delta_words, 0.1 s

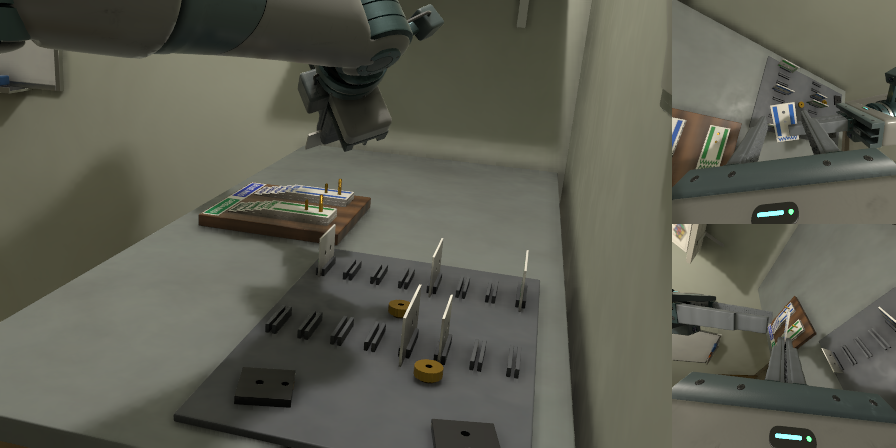R 2 159 876, -9 52 85, 41 80 -44, 1. L 17 123 920, 40 80 -44, 9 -51 -86, 63. Base. Camera 338, 2 30 95, 100 -6 0

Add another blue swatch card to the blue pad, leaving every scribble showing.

R right 0 tipaway 0 close 1 L right 0 B500500500
